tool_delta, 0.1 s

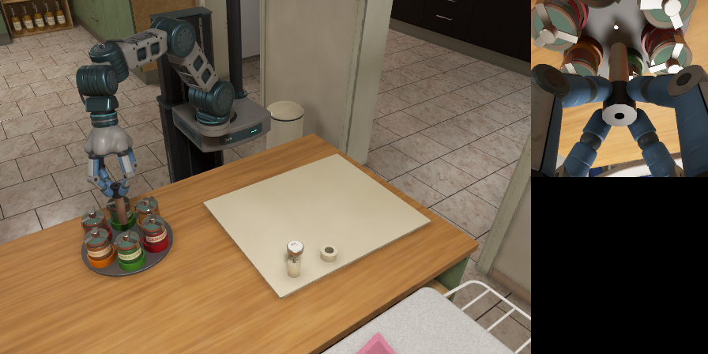R -364 659 871, 5 96 -27, 81 -20 -55, 25, tips 0 -22 156, 22 0 157, 0 22 157, -22 0 157. Base. Camera 847, 0 58 81, 100 0 0

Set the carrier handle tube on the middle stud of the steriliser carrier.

R505490533500499498486t500508496i484499492m500484492r515499493 B500500500
